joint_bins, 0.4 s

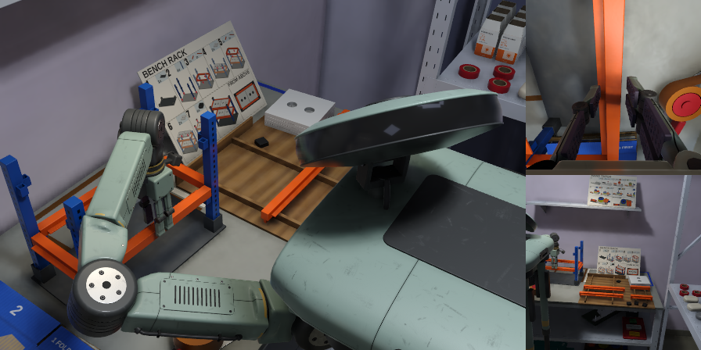R joints -52 106 73 111 69 99 30, 654 -52 168, 0 0 -100, -100 5 0, 36. Torso joints 617. Base. Camera -40 584 1043, 43 -65 -63, -83 -56 2

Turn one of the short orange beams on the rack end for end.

137 142 127 113 124 125 90 77 128 128 128 128
